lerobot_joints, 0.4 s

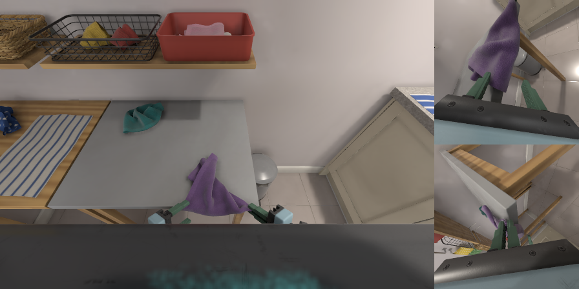R joints -18 21 -15 129 -139 32 75, 302 -115 17, 67 61 -43, -54 0 -84, 6. L joints -15 27 -23 123 -143 21 82, 299 107 -17, 66 -62 -42, -54 -1 -84, 67. Torso joints 485. Base. Head 0 52. Camera 131 0 580, 62 0 -79, 0 -100 0
{"right_j1.pos": -18.5, "right_j2.pos": 21.2, "right_j3.pos": -14.7, "right_j4.pos": 129.5, "right_j5.pos": -139.3, "right_j6.pos": 31.8, "right_j7.pos": 75.4, "right_grip.pos": 6, "left_j1.pos": -14.9, "left_j2.pos": 27.3, "left_j3.pos": -22.7, "left_j4.pos": 122.6, "left_j5.pos": -143.0, "left_j6.pos": 21.1, "left_j7.pos": 82.2, "left_grip.pos": 61, "t1.pos": 484.7, "forward.pos": 0.0, "left.pos": 0.0, "turn_left.pos": 0.0, "pan.pos": 0.0, "tilt.pos": 52.0}

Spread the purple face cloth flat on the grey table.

{"right_j1.pos": -18.4, "right_j2.pos": 21.1, "right_j3.pos": -14.7, "right_j4.pos": 129.5, "right_j5.pos": -139.3, "right_j6.pos": 31.8, "right_j7.pos": 75.4, "right_grip.pos": 7, "left_j1.pos": -14.2, "left_j2.pos": 28.9, "left_j3.pos": -22.4, "left_j4.pos": 122.2, "left_j5.pos": -141.3, "left_j6.pos": 20.6, "left_j7.pos": 82.3, "left_grip.pos": 60, "t1.pos": 484.7, "forward.pos": 0.1, "left.pos": 0.1, "turn_left.pos": 0.0, "pan.pos": 0.0, "tilt.pos": 52.0}
